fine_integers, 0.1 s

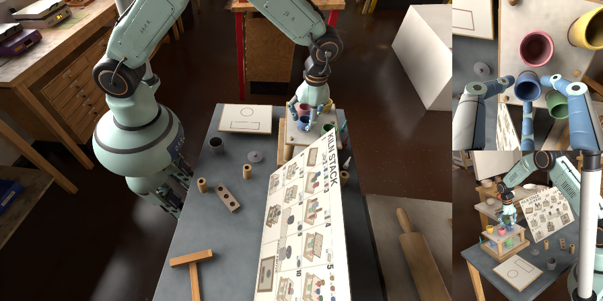R 553 47 166, 0 0 -100, 94 -35 0, 50, tips 0 -33 147, 28 17 146, -28 17 147. Base. Camera 438 -554 705, -18 62 -76, 98 18 -9
55258,4705,16619,-25835,-17841,46,5001,0,-3328,14659,2833,1662,14618,-2834,1668,14663,0,0,0

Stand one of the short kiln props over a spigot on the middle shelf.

56044,4255,18819,-25913,-17728,46,4762,0,-3028,14659,2634,1562,14618,-2534,1468,14663,15,0,0
